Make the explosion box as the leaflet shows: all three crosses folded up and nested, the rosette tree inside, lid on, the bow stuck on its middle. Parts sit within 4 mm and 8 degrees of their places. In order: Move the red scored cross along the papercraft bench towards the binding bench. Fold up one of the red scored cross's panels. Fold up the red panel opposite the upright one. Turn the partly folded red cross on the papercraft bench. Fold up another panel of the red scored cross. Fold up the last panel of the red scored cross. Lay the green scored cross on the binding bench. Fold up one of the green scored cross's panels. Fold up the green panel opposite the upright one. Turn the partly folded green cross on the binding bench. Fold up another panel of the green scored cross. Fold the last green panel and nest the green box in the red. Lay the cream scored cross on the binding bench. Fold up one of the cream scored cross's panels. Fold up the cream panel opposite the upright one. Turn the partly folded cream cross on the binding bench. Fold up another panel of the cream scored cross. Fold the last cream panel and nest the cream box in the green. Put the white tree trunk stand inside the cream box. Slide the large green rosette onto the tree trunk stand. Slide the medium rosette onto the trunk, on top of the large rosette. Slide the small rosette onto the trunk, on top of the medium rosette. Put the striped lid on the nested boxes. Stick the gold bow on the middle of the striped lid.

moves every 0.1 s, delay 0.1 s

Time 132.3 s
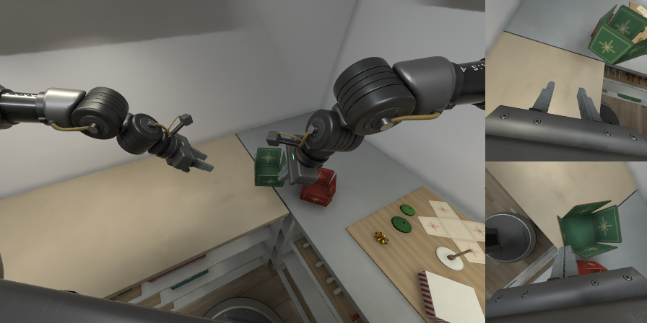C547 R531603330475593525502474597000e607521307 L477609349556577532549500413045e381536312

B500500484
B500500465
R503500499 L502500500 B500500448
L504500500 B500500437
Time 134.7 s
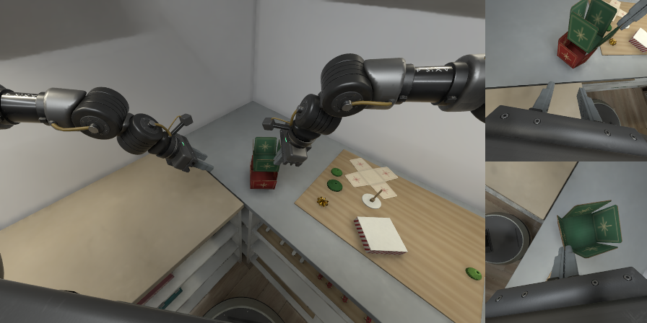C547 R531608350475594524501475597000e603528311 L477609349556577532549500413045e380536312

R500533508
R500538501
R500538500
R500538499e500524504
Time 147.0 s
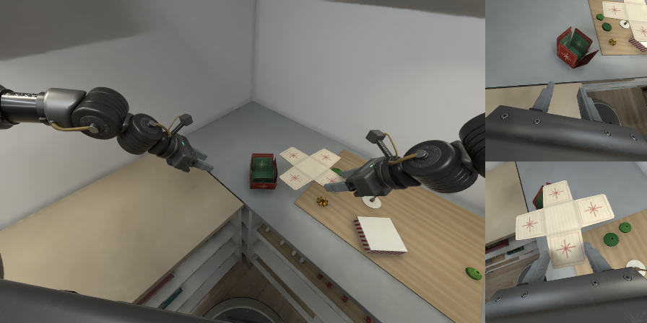C547 R569605329464581547579500561066e650535275 L477609349556577532549500413045e380536312

B500500525
R499500500 L498500500 B500500544
R497500501500500500500 B500500557
B500500567
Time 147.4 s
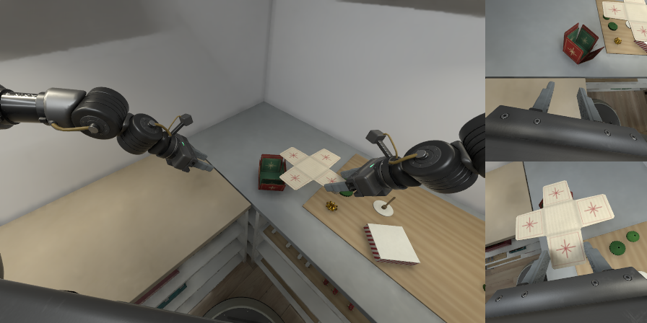C547 R569605329464580547579500561066e651535272 L476609349556577532549500413045e382536315

B500500570
L500499499 B500500568
B500500560
B500500546
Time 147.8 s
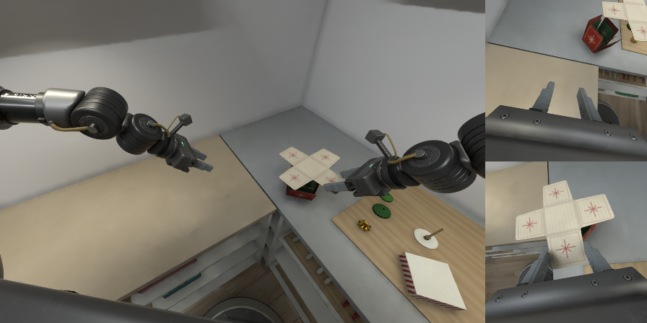C547 R569605330464581547579500561066e652535272 L476609349556577532549500413045e382536314

L501500500 B500500529
B500500512
R503500499 L503500500
hold
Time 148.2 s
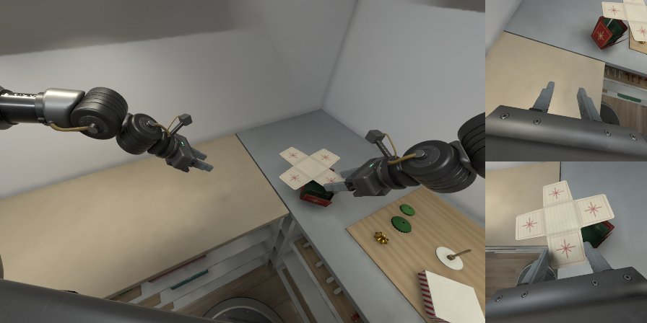C547 R569605330464581547579500561066e651535275 L477609349556576532549500413045e381536312

hold
hold
hold
hold
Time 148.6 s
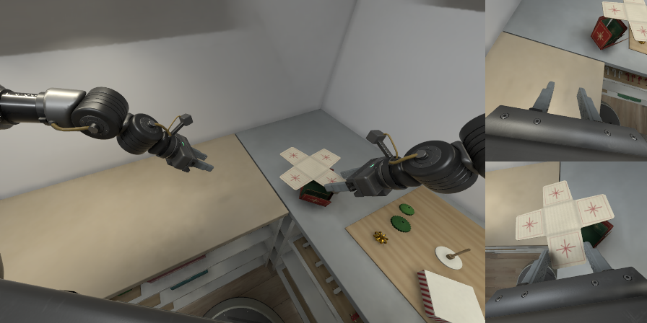C547 R570605329464580547579500561066e651535275 L477609349556577532549500413045e381536312

hold
R490506505500495500500
R477513512500490500500
R463521520500484500500
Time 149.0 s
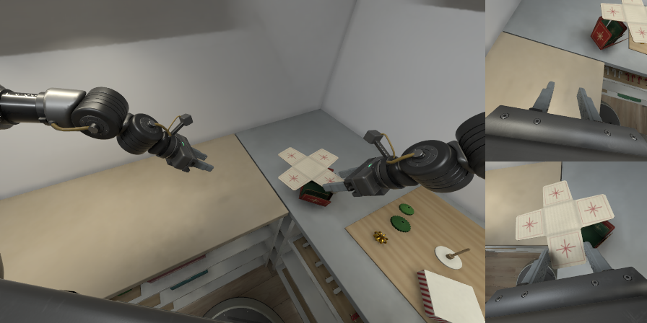C547 R567606331462581546577500564066e650535276 L477609349556577532549500413045e380536312

R455525524500480500500
R451527526500478500500e469519542
R451527525501478501500e466518540
R451527525501478501500
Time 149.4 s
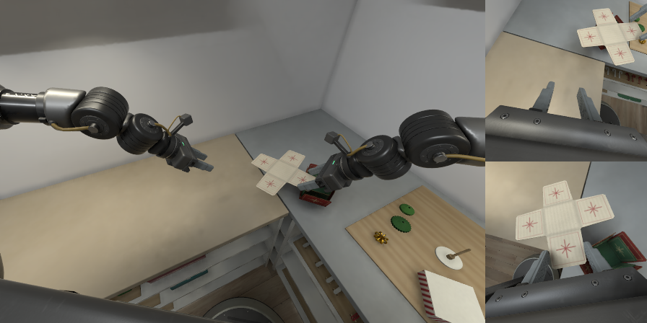C547 R550616339452581534558501581066e641542290 L477609349556577532549500413045e380536312

R451527525501477501500
R451527526500477500500
R452527526500478500500
R451527526500478500500
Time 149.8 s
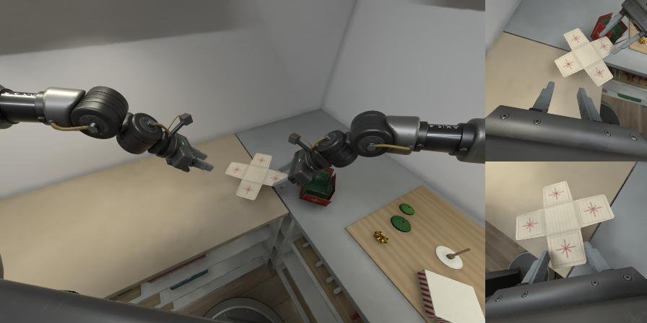C547 R532626348444581518531501595066e624549304 L477608349556577532549500413045e380536312

R452527525501479500500
R452527525501479500500
R455528524501480500500
R465529519501484500500
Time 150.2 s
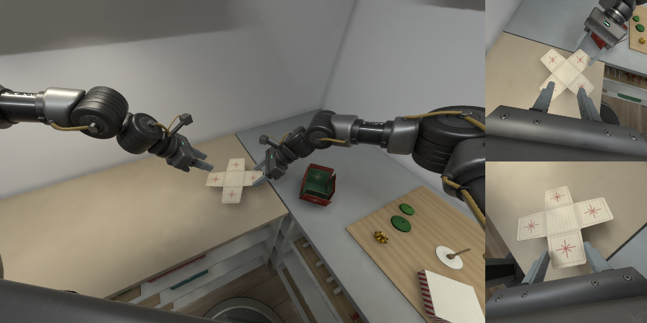C547 R513637358441581501503501600066e601556316 L477608349556577532549500413045e380536312

R479529511501490500500 L500502501500501500509
R492524505 L501513503500505500500
R499519501 L503527507500509499522
R501515501 L504543513500514499500
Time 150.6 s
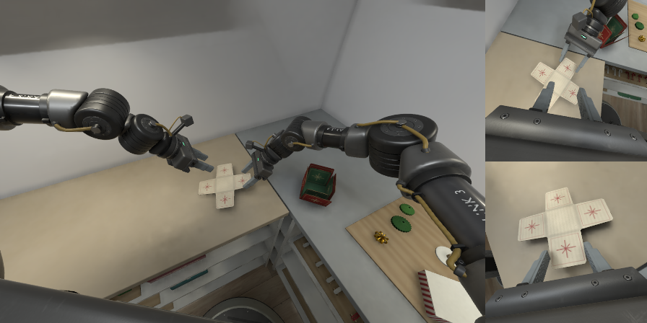C547 R505647362441581494490500600066e583562320 L477611350557577529546500411045e381537312

R500515500 L503554517501518498536e509534512
R499514501 L503557518501519498500e516533515
R500510499 L501539512501513498500
L501517504
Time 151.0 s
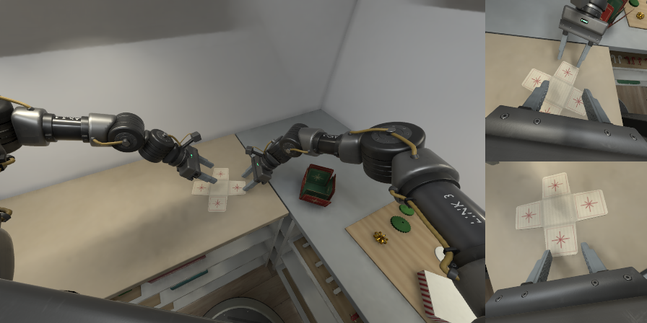C547 R505654362441581494491500600056e582567319 L478632356564575516525499403071e384550316

hold
R500498499500500500497
hold
L500500501
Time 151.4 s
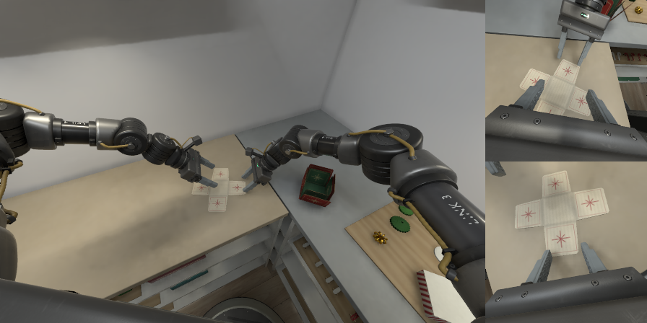C547 R505654362441581494491500600054e581568319 L478634356565575515523500403081e385553318

hold
hold
R500502499 L501509502500503500500
R499504499500499501500 L501520504500507500507
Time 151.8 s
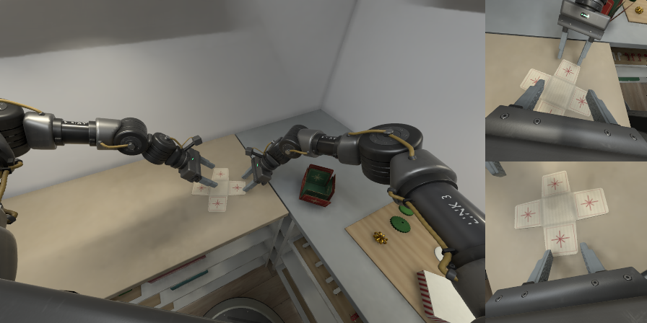C547 R505654362441581494491500600053e581568319 L478634356565575515523500403081e385553318

R499507499 L501529507500509500500
R499506500 L501528508500509499500
R500504500 L502518505501506499500
hold
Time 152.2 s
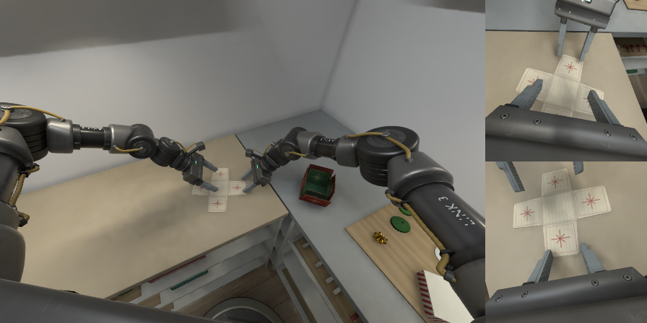C547 R505656361440580494490500599053e580569319 L479644359566574507511500401088e389558320

L500501500500501500500
hold
hold
hold
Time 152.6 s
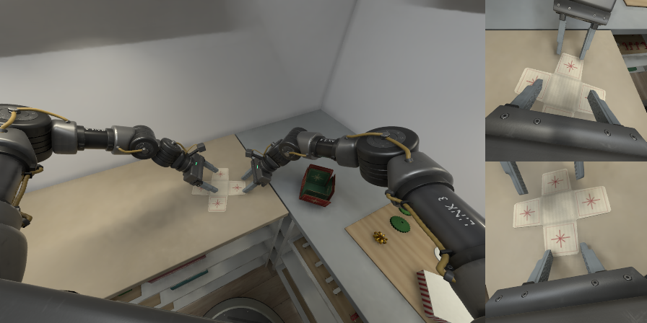C547 R505656362440580494490500599053e580569319 L479645359567574506510500400088e390559321

hold
R500501500500500500531
hold
hold
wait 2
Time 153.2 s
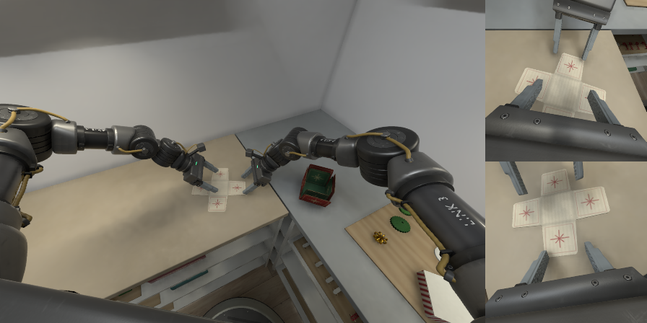C547 R505656362440580494490500599077e580569319 L479645359567574506510500400088e390559321

hold
R497500499500501501500
R492497496500503503500
R488494494499505506500
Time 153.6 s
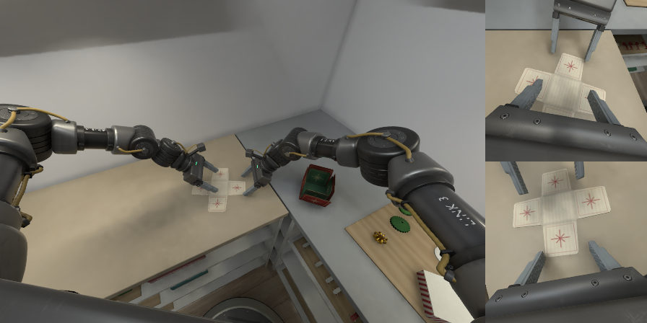C547 R505656362440580494490500600084e581570319 L479645359567574506510500400088e390559321

R487492493499506507500
R489493495500505506500
R494496497
hold
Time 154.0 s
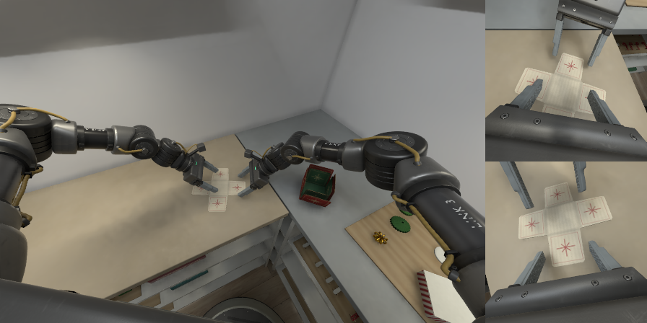C547 R500654359434575498497500600084e585572318 L479645359567574506510500400088e390559321

hold
hold
L494507499500503500500
L489515499500506500500
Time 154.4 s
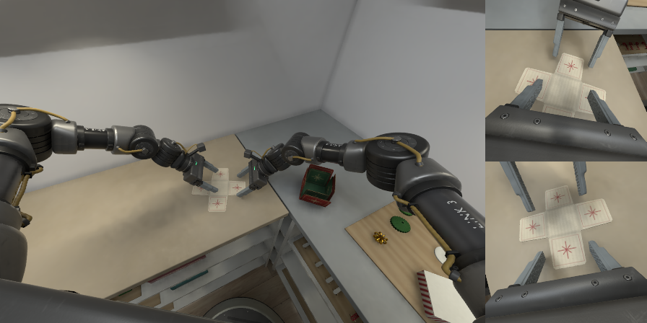C547 R500653359433574498498500600084e586572318 L479645359567574506510500400088e390559321

R500503500 L491522499500506500500
R500506500 L499523499500505500500
R500508499 L503520499
R500507499 L502514500
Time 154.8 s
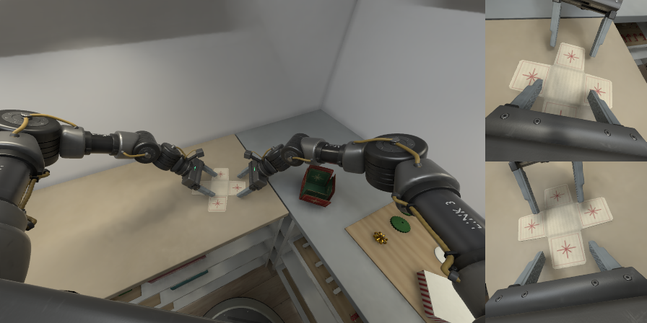C547 R500654359433574499498500600084e586573318 L476653359567574501502500400088e392563322

R500505499 L501507500
hold
hold
hold
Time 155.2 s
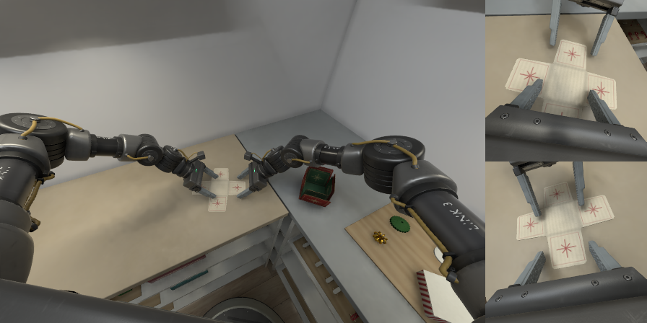C547 R500656359433574499498500600084e585574318 L477655359567574501502500400087e393565323

hold
R500502500500500500470
hold
hold
hold
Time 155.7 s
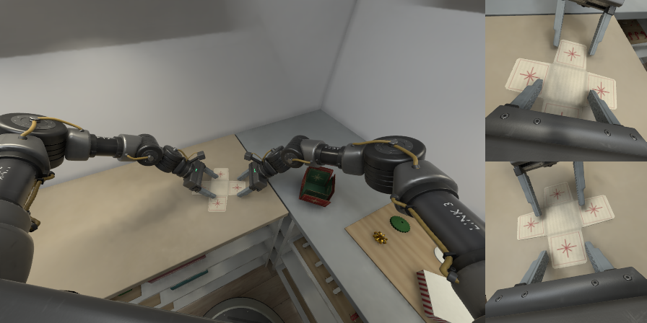C547 R500656359433574499498500600067e585574318 L477655359567574501502500400088e393565323

R499502501
hold
R499501501
R499498501
R499494501
R497488501
R495484501
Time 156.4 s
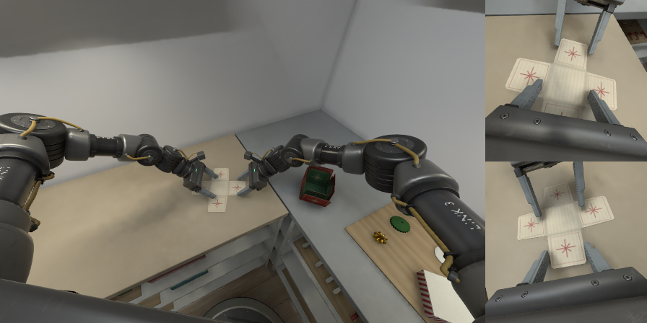C547 R500654359433575498497500600066e585573318 L477655359567574501502500400088e393565322

R491481500
R486480500
R481481500
R479484500
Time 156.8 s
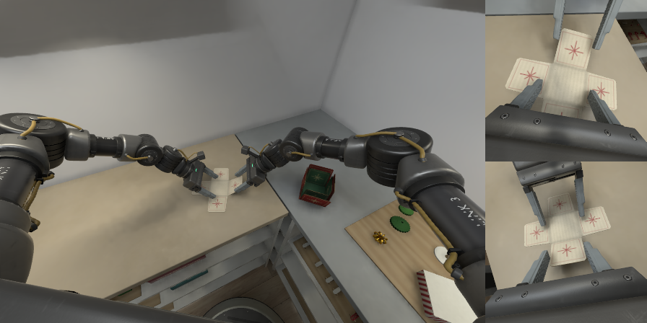C547 R497648359434575499498500600066e585569319 L476655359567574501502500400088e392565322

R492496500
R506504501
R510506501
R505503500
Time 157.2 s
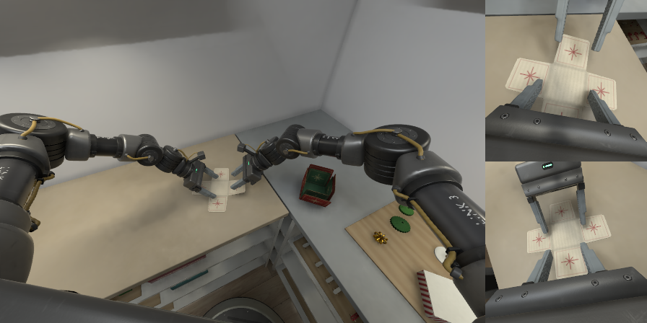C547 R495646359433574499498500600054e583568319 L477655359567574501502500400088e393565322

hold
hold
hold
L500500500500500500500
hold
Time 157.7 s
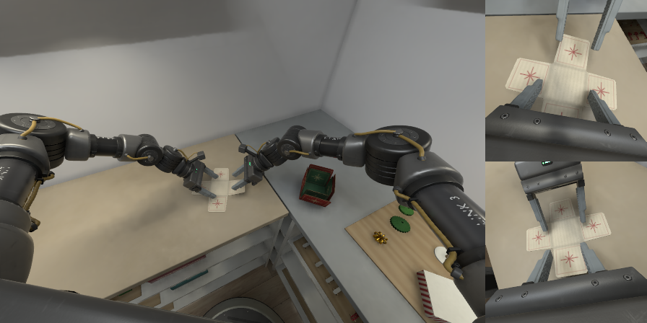C547 R495646359433574499498500600054e584568319 L477655359567574501502500400088e393565322

hold
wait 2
R500500500500500500530
hold
hold
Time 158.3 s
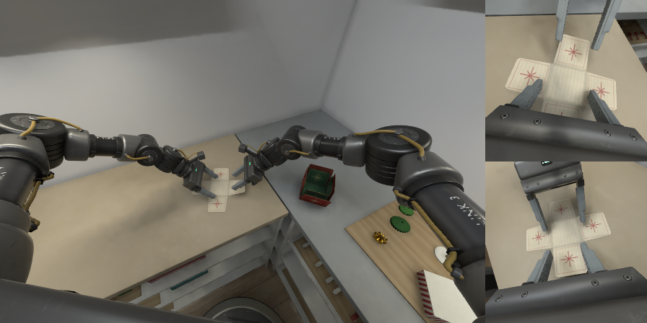C547 R495646359433574499498500600054e584568319 L477655359567574501502500400088e393565322

hold
hold
hold
hold
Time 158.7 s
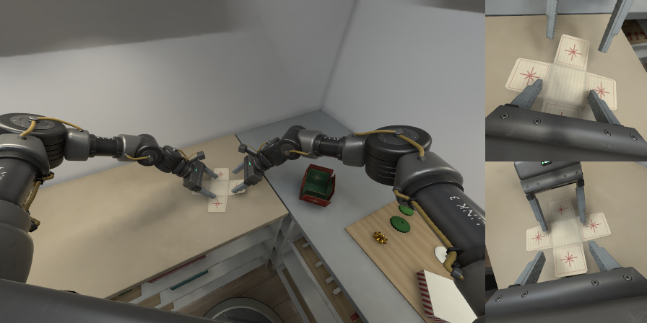C547 R495646359433574499498500600084e584568319 L477655359567574501502500400088e393565322

R504504500
R508509500
R512513500
R512513500
R508509500
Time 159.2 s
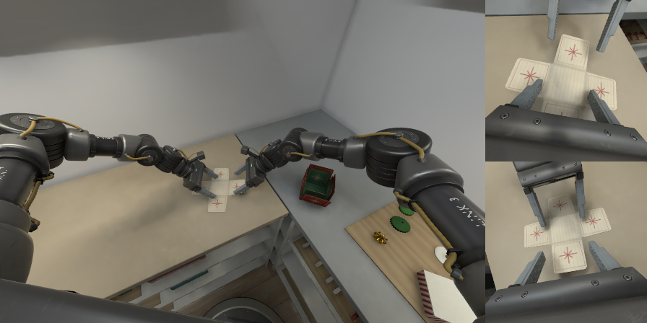C547 R497649359433574499498500600084e585570318 L477655359567574501502500400088e393565322

R504505500
hold
hold
hold
